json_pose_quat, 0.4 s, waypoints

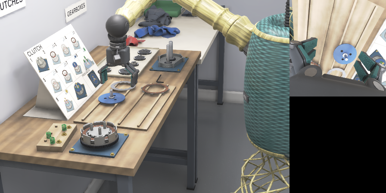R 673 -128 105, 3 0 -100, 93 -37 3, 112. Base. Camera 714 1639 793, -7 -92 -39, -100 9 -3
{"arm": {"position": [0.673, -0.128, 0.105], "rotation": [0.009, 0.828, 0.560, 0.011], "gripper": 0.112}, "base": [0.000, 0.000, 0.000]}

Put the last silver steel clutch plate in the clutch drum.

{"arm": {"position": [0.654, -0.290, 0.087], "rotation": [0.003, 0.829, 0.559, 0.002]}}
